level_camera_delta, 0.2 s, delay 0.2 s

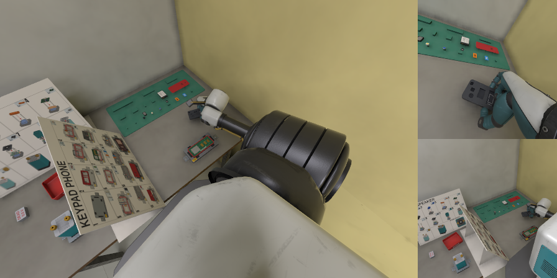R -46 661 524, -20 98 -6, -24 1 97, 31, tips 15 16 108, 16 79 108, 7 44 68, -10 41 60, -21 40 55. Base. Head -50 60. Camera 684, 0 87 50, 100 0 0

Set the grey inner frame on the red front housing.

R507499409500475501497t500502499i500497499m500500500r500500500l500500500 B500500500 E500500
